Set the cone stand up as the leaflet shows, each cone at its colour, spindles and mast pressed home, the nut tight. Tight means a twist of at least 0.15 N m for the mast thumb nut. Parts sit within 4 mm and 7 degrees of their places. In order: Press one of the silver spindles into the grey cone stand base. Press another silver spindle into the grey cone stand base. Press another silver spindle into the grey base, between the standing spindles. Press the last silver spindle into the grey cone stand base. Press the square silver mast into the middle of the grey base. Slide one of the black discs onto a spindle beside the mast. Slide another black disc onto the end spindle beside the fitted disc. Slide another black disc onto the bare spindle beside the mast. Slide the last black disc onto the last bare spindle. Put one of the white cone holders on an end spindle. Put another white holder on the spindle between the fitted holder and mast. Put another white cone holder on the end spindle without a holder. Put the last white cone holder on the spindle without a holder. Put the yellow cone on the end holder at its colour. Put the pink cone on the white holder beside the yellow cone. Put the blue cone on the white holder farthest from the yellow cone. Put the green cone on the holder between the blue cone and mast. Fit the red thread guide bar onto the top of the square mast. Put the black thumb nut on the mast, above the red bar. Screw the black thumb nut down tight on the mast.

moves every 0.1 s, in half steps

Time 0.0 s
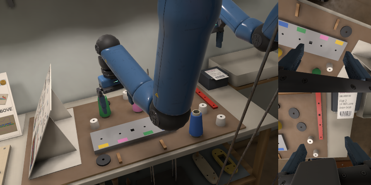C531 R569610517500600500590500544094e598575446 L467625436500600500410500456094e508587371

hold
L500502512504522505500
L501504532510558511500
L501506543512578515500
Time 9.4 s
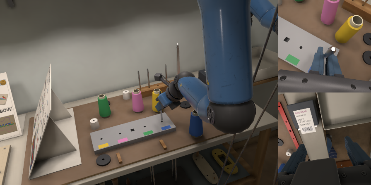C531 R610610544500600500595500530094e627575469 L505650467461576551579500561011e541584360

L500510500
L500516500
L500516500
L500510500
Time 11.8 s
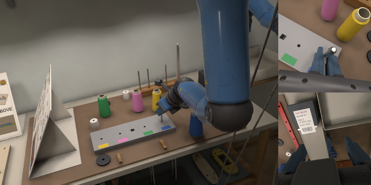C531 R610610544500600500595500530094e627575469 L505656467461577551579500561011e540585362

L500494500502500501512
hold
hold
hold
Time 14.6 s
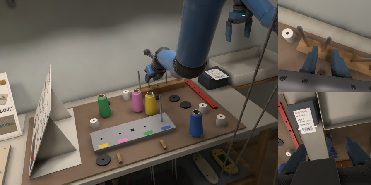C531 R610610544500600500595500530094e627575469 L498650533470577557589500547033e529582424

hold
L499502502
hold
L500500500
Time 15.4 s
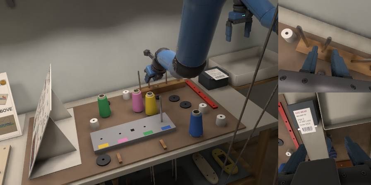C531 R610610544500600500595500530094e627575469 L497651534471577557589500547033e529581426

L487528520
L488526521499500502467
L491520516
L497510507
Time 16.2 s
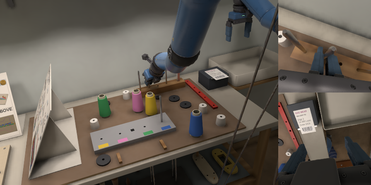C531 R610610544500600500595500530094e627575469 L495658538470577557588500547011e527576435

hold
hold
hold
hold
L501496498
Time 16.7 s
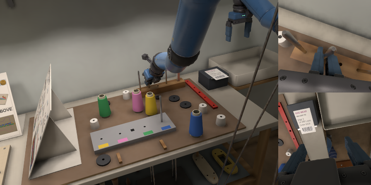C531 R610610544500600500595500530094e627575469 L495658538470577557589500547011e527576435

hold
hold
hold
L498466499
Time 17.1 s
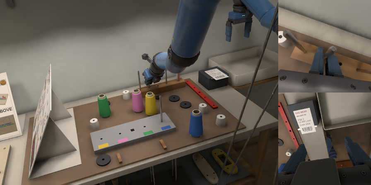C531 R610610544500600500595500530094e627575469 L495657538470577556589500547011e527577435

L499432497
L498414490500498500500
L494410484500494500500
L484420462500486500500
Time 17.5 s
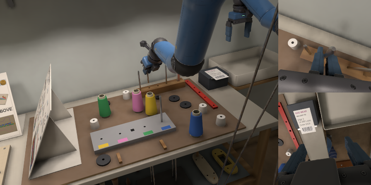C531 R610610544500600500595500530094e627575469 L494638536468577556587500549011e528581427

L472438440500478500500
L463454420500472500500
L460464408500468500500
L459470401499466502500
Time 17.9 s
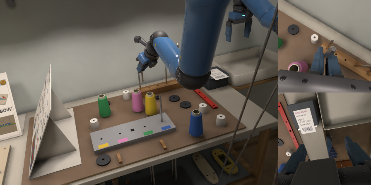C531 R610610544500600500595500530094e627575469 L487629520459577549577499564011e530586413

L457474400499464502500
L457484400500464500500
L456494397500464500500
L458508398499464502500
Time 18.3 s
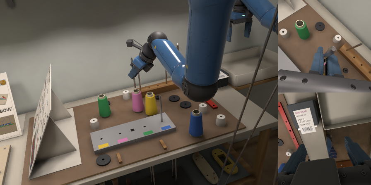C531 R610610544500600500595500530094e627575469 L477625495447577536555499584011e532588400

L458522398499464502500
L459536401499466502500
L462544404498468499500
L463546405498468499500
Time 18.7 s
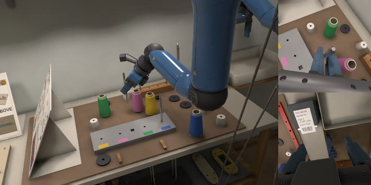C531 R610610544500600500595500530094e627575469 L468633474440577521532500595011e536589390

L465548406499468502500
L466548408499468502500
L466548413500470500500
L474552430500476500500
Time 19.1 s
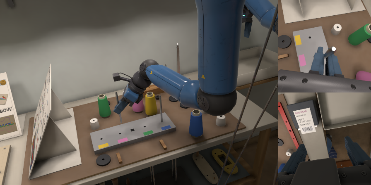C531 R610610544500600500595500530094e627575469 L460644455436577506510500600011e539589384

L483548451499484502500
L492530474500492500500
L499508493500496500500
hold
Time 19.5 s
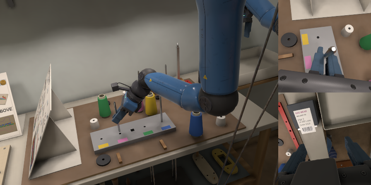C531 R610610544500600500595500530094e627575469 L459649450436576502504500600011e540589383

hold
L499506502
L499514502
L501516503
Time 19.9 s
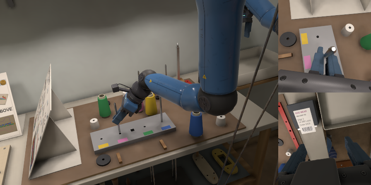C531 R610610544500600500595500530094e627575469 L459651450436577502504500600011e540589384

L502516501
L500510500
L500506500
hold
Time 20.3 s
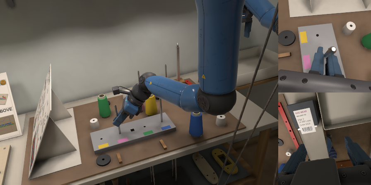C531 R610610544500600500595500530094e627575469 L459654450436577502504500600011e539589384

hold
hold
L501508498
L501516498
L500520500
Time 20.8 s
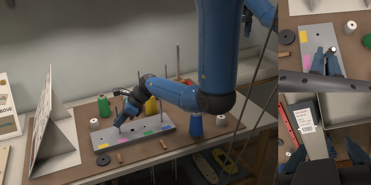C531 R610610544500600500595500530094e627575469 L459655450436576502504500600011e539589385

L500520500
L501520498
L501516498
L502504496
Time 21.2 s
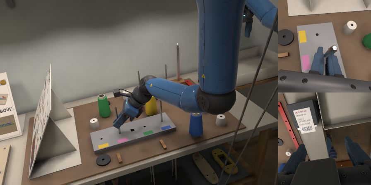C531 R610610543500600500595500530094e627575469 L459656451435576503504499600011e539589385

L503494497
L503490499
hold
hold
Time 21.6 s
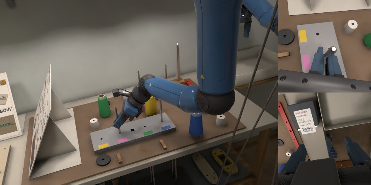C531 R609610544500600500595500530094e627575469 L459656450436577502504500600011e539589385

L500490500500500500512
hold
hold
L503492499
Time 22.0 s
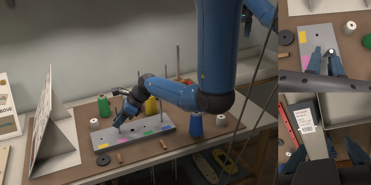C531 R610610544500600500595500530094e627575469 L458655451436577502504500600023e539589385

L509500495
L531490499
L556478503500502500500
L560476513499506502500
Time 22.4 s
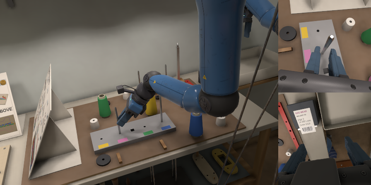C531 R610610544500600500595500530094e627575469 L465652451436577503504500600023e541588381

L550476531500512500500
L536472562500520500500
L525466588500528500510
L519466600501532498500
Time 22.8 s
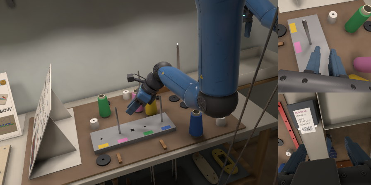C531 R610610543500600500595500530094e627575469 L474646463436576512519500598023e539589382

L517468604501532498500
L518470607500534500500
L520474607500534500500
L520482607500534500500
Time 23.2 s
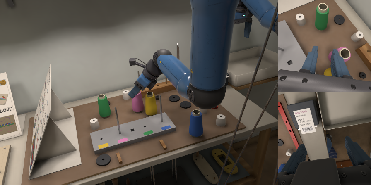C531 R610610544500600500595500530094e627575469 L477640484441576525540500592033e535589394

L522492608501536498500
L522502608501536498500
L520510607500534500500
L520528603500532500500
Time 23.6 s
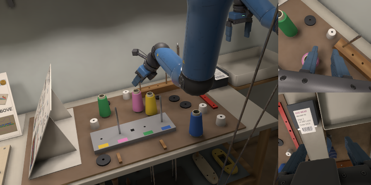C531 R610610544500600500595500530094e627575469 L482639511451577541565501576033e531587409

L519544591501530498500
L517548575501526498500
L512540558503520499500
L507524529
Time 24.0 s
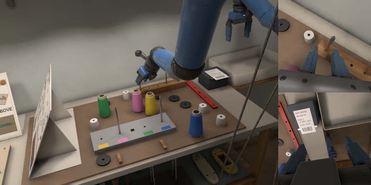C531 R610610544500600500595500530094e627575469 L486649528460577550578500562033e528582424

L502508505500504500500
hold
hold
hold
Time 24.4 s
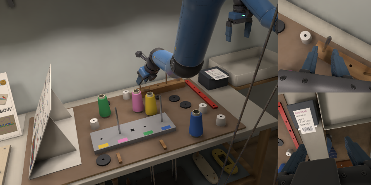C531 R610610544500600500595500530094e627575469 L486650529461577551579500561033e527581425

hold
L499502502
hold
hold
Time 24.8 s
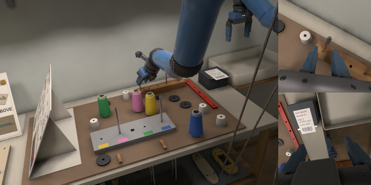C531 R610610544500600500595500530094e627575469 L486650530461577551579500561033e527581425

hold
L493512506
L486526516
L484530521
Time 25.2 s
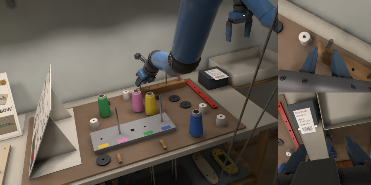C531 R610610543500600500595500530094e627575469 L485653531461577551579500561033e526580429

L485526520501498498467
L490518513
L495510507500500500500
hold
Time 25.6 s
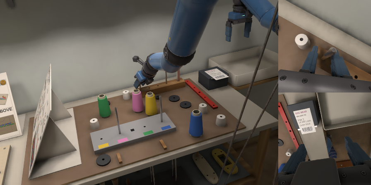C531 R610610544500600500595500530094e627575469 L482658534461577551579500561028e524576436

L501500498
hold
hold
hold
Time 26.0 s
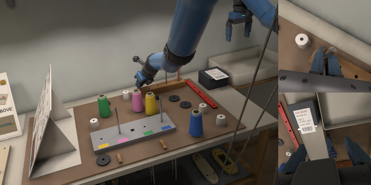C531 R610610544500600500595500530094e627575469 L482658534461577551579500561011e524575436

hold
L500468500
L500436500
L501416494
